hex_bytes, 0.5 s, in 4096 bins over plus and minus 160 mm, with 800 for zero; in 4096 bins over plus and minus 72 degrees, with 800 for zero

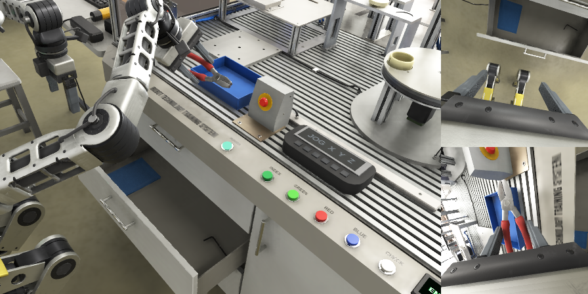R -20 466 836, 56 78 28, -56 61 -57, 50. L -362 552 815, 0 100 0, 67 0 -74, 110. Camera 1032, 4 65 76, 100 -6 0

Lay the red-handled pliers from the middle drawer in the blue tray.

720462AED8497ED80EA1E800800800800800800000
